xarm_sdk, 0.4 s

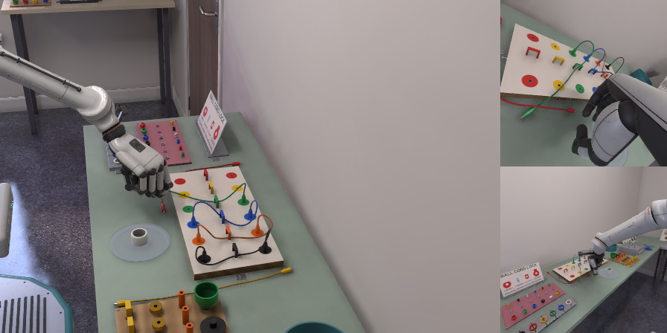R 580 -162 54, -4 -6 -100, 81 -59 0, 7, tips 24 46 155, 25 87 157, 9 61 105, -14 57 94, -31 56 85. Base. Camera 448 -1514 1002, 26 81 -53, 96 -28 4
arm.set_servo_cartesian([580.4, -161.6, 53.8, 179.8, 4.0, 54.2])
arm.set_gripper_position(46)
arm.move_thumb(24.1, 45.5, 154.7)
arm.move_index(25.1, 87.1, 156.5)
arm.move_middle(9.0, 61.4, 105.2)
arm.move_ring(-14.1, 56.9, 93.8)
arm.move_little(-30.7, 55.5, 84.6)
base.move(0.0, 0.0, 0.0)

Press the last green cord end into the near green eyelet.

arm.set_servo_cartesian([588.4, -154.4, 48.6, 177.5, 3.2, 50.2])
arm.set_gripper_position(64)
arm.move_thumb(24.1, 43.6, 154.6)
arm.move_index(24.1, 89.1, 156.5)
arm.move_middle(8.9, 61.5, 105.3)
arm.move_ring(-14.2, 56.9, 93.9)
arm.move_little(-30.4, 55.6, 84.7)
base.move(0.2, 0.0, 0.0)
